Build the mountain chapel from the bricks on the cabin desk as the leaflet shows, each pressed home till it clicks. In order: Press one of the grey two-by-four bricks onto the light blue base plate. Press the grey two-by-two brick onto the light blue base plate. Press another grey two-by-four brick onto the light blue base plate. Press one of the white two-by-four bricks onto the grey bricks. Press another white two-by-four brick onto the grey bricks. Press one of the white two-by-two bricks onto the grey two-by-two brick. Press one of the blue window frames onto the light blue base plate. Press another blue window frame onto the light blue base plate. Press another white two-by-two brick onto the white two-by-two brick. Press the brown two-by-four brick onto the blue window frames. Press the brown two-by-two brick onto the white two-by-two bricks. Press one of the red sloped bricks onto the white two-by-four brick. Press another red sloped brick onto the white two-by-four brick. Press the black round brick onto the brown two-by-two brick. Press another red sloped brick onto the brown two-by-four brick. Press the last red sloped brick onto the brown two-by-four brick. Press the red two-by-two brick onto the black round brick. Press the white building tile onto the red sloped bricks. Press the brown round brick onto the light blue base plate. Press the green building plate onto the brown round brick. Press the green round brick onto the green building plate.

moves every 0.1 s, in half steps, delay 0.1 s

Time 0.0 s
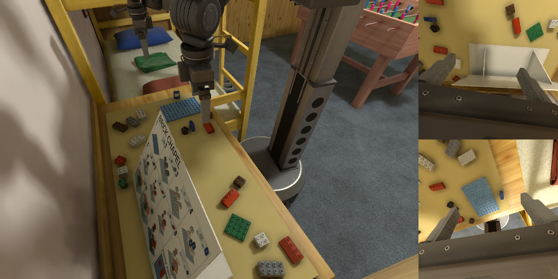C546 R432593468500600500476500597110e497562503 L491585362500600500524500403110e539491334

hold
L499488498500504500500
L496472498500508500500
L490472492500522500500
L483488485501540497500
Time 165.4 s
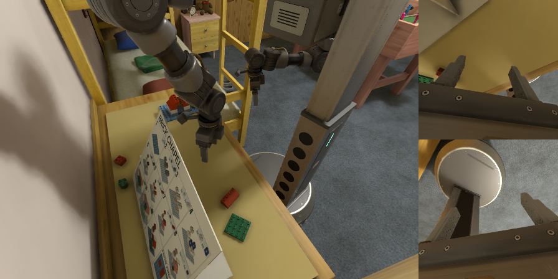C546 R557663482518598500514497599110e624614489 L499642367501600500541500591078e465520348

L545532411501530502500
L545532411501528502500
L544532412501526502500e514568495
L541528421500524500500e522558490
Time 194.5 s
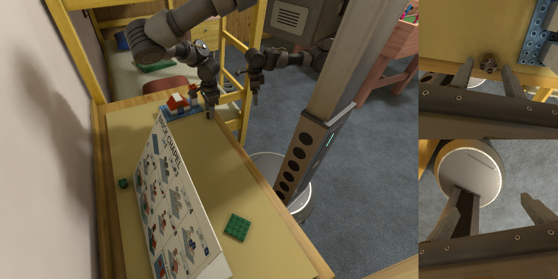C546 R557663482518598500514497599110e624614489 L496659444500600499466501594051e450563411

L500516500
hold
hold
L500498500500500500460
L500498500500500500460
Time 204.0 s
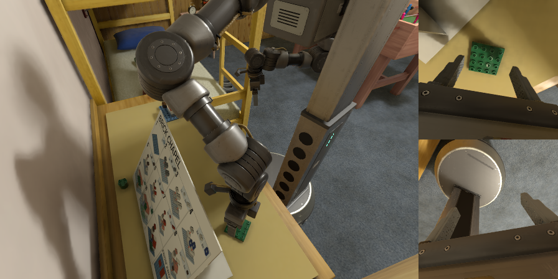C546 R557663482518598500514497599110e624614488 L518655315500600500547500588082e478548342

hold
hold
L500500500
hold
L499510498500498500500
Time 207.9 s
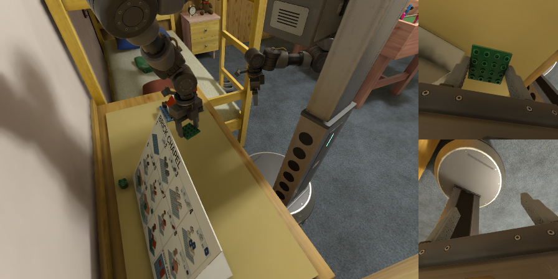C546 R557663482518598500514497599110e624614489 L476637396500600501574500567063e460522354

L450500597498512501500
L452500596498512501500e474572561
L452500596498512501500e473564570
L450500597500512500500
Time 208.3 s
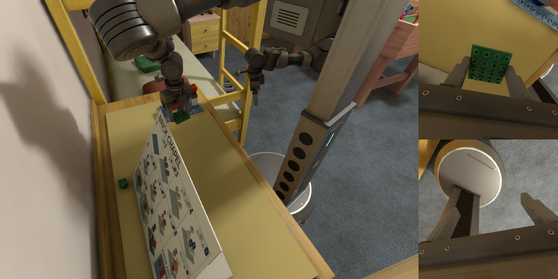C546 R557663482518598500514497599110e624614489 L464637419500600500580500560063e454541368

L450500597500512500500
L451500599500512500500e473534589
L451500599498512501500e469512596
L451500599499512503500e470496601
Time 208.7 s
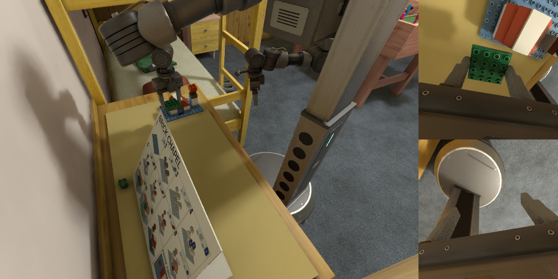C546 R557663482518598500514497599110e624614489 L454637440501600500585499553063e448548386

L452500596500512500500e473486599
L455498589500510500500e478482592
L459498579501510502500e487488580
L472504555
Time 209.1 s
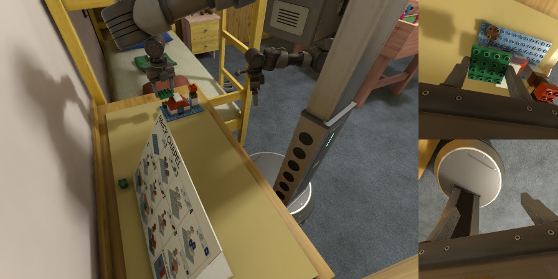C546 R557663482518598500514497599110e624614489 L444637459500600500589500546063e444545405

L486512526
L496514505
L501512497
L502508499
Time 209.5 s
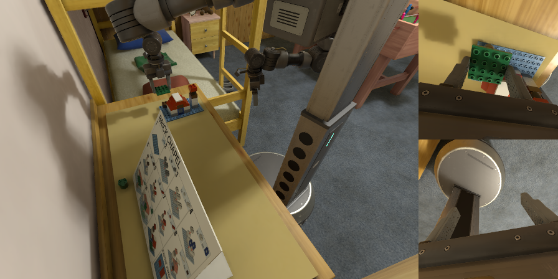C546 R557663482518598500514497599110e624614489 L441639464500600500590500544063e444547409

hold
hold
hold
hold
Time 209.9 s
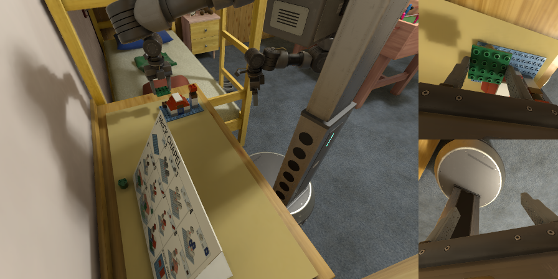C546 R557663482518598500514497599110e624614489 L441640464500600500590500544063e444547409

L502506499500502500500
L502512499
L503524501
L501534502
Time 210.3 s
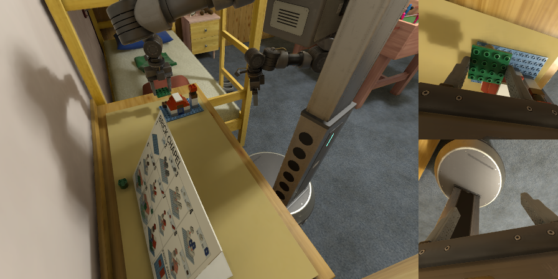C546 R557663482518598500514497599110e624614489 L441642464500600500590500543063e444548409

L500540500
L499540498
L499540498
L502538499
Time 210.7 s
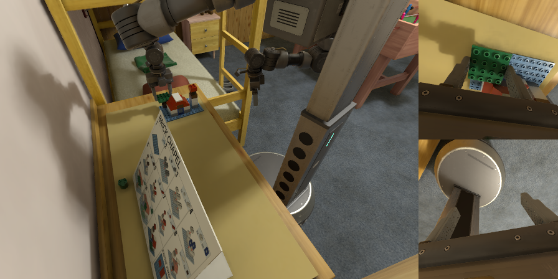C546 R557663482518598500514497599110e624614489 L441651464500600500590500543063e446553411

L502526499
L502514499
L502508499
L500506500
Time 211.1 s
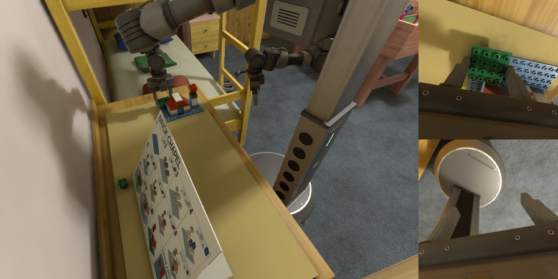C546 R557663482518598500514497599110e624614489 L441655464500600500590500543063e447555412

L500504500
L500504500
L500508500
L500512500
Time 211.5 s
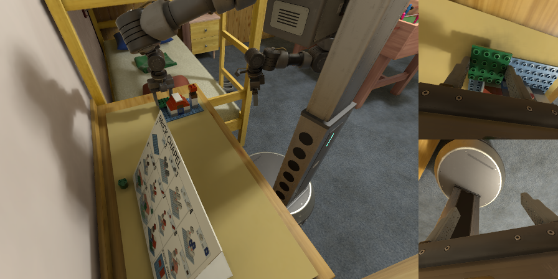C546 R557663482518598500514497599110e624614489 L441656464500600500590500544063e447555412

L500518500
L500522500
L500518500
hold
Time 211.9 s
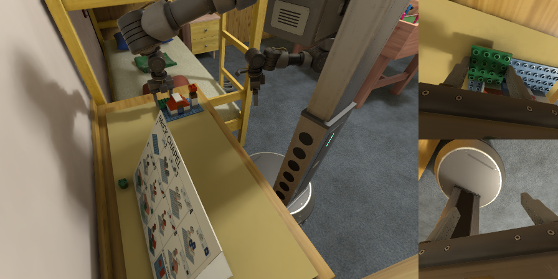C546 R557663482518598500514497599110e624614489 L441657464500600500590500544063e447556412

hold
L500508500
L500500500499500498510
L502498499499500498507
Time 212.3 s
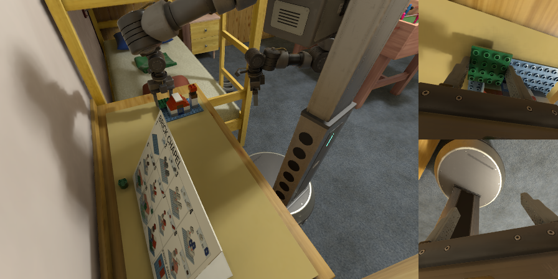C546 R557663482518598500514497599110e624614489 L441657464500600500590500544063e447556412

L500498500500500500500
hold
L500494500
L500478500
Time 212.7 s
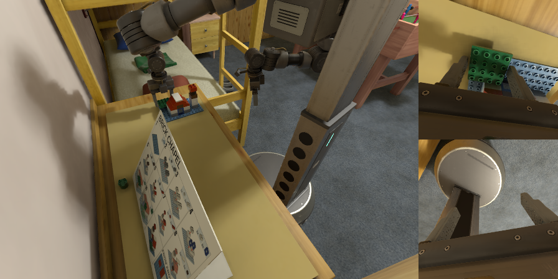C546 R557663482518598500514497599110e624614488 L441657464500600500590500544070e447556412

L500456500
L500434500500496500500
L501422497501490502497
L499422484504480502500
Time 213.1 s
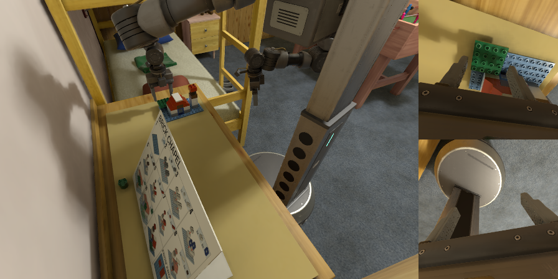C546 R557663482518598500514497599110e624614488 L441645464499600501589500546070e445550409

L495428467504470502500
L489448442504464502500
L486468423505462504500
L485486404505462504495
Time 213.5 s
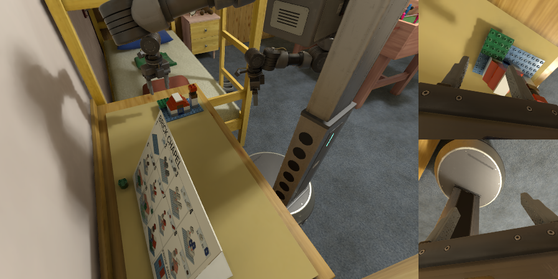C546 R557663482518598500514498599110e624614488 L439633453496600503575501566067e445543394

L485494396505464504493
L484500392505464504500
L481500392505464507500
L480500390505464507500
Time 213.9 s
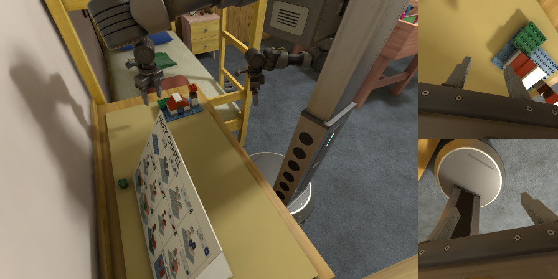C546 R557663482518598500514497599110e624614488 L436633431491599505555500584060e450536374

L481502392505464507496
L482508389502462506500
L483514390502462506500
L481520392502464506500
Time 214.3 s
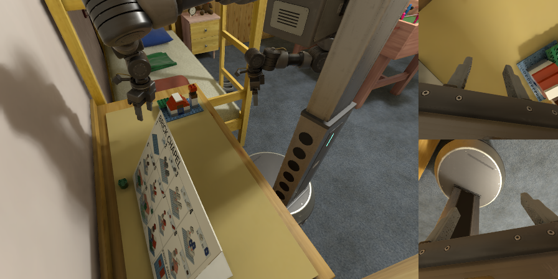C546 R557663482518598500514497599110e624614488 L432634411486599504534500594056e455529362

L481526394503464508497
L483532393503462508500
L484534395500462507500
L484534395500464507500
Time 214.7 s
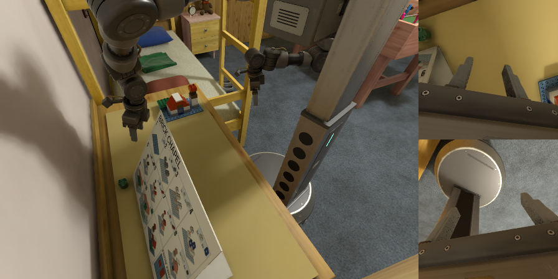C546 R557663482518598500514497599110e624614488 L429640389481598502508500600053e460522354

L482534396500464507500
L484536395498464508500
L485536396497464507497
L487530410499468506500
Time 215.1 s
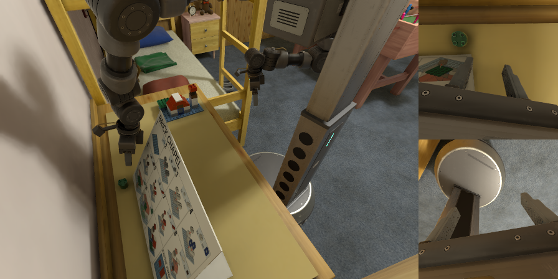C546 R557663482518598500514497599110e624614488 L425648364476597494478500598053e461523353

L488524426499474506500
L490522451498484504500
L495518472498490501500
L498510489
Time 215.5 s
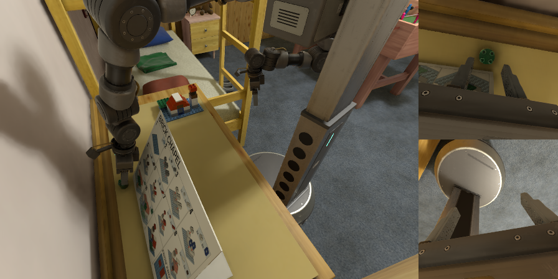C546 R557663482518598500514497599110e624614489 L422653353475596491465500594050e461526354

L501504497
hold
hold
L494518499
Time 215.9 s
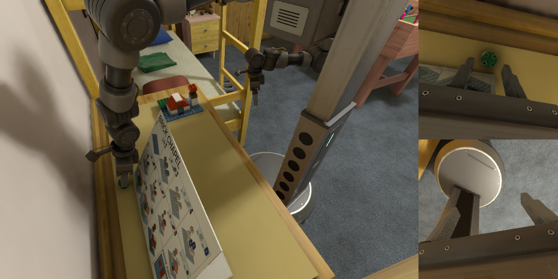C546 R557663482518598500514497599110e624614489 L422653352475596490465500594050e460527354

L489534498
L489538498
L492528498
L497514499
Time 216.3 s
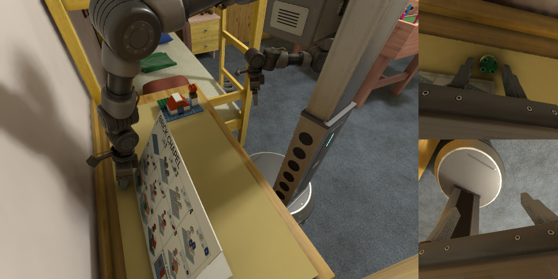C546 R557663482518598500514497599110e624614489 L420660352475596490465500594050e459534357

L500502500499500503500
hold
L502500499500500500460
L500500500500500500460
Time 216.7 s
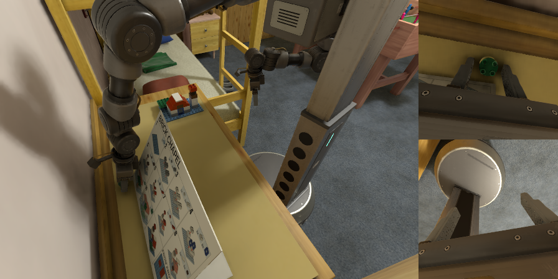C546 R557663482518598500514497599110e624614489 L420661352474596490465500594050e459534357

L500500500500500500460
L500500500500500500464
hold
hold
L500490507500502500500
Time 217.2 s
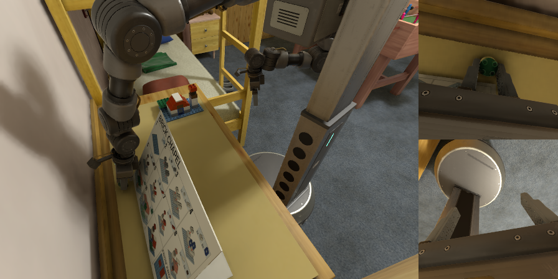C546 R557663482518598500514497599110e624614489 L420661352474596490465500594030e459534357

L502472521
L499462542500504500500
L493462568500510500500
L491468589500516500500
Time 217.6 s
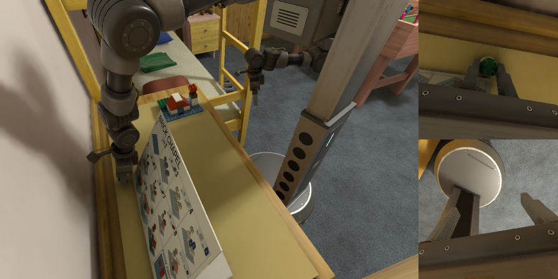C546 R557663482518598500514497599110e624614489 L420656356474596491466500594030e459530356

L493472599500520500500
L497476602500526500500
L502478603500532500500
L508482604500536500500
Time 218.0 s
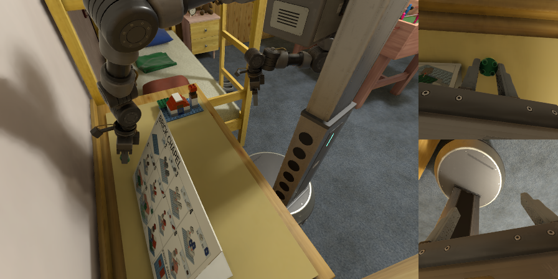C546 R557663482518598500514497599110e624614489 L419650378472596495483500599030e458528357

L512486599500538500500
L515488592500538500500
L515490589502538499500
L515490589502538499500e485512525
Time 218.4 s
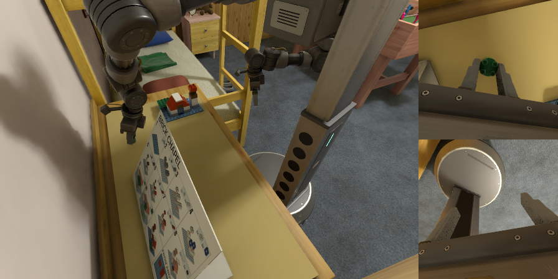C546 R557663482518598500514497599110e624614489 L421647398472596502510501599030e456531360

L516490586500538500500e483510529
L515488589500538500500
L517490588499540498500
L518490590500540500500
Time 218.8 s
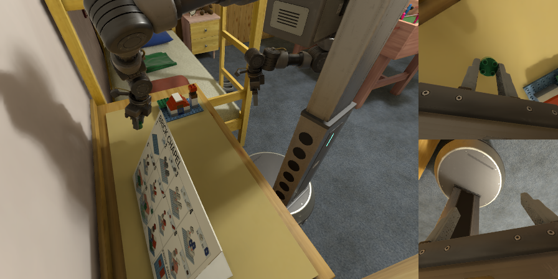C546 R557663482518598500514497599110e624614489 L424645416474596510537500593030e453534366

L517490588500538500500
L517490588500538500500
L516490591500538500500
L518490590500538500500
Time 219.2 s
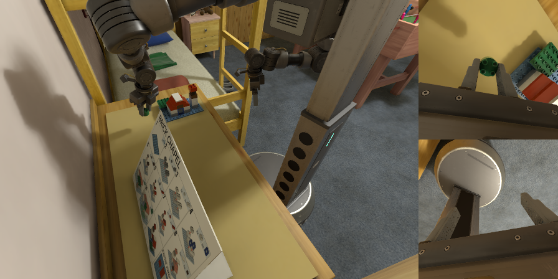C546 R557663482518598500514497599110e624614489 L428643432478596516559500581030e450537372

L521494587500538500500
L526500587500540500500
L534508586500538500500
L543520577502534499500
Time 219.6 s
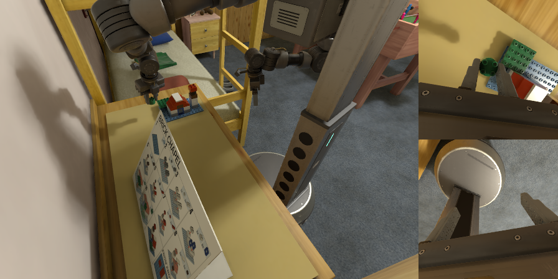C546 R557663482518598500514497599110e624614489 L433642453483596522581501559030e447543386

L548534556500528500500
L541536535500518500500
L522528519
L506518505500502500500
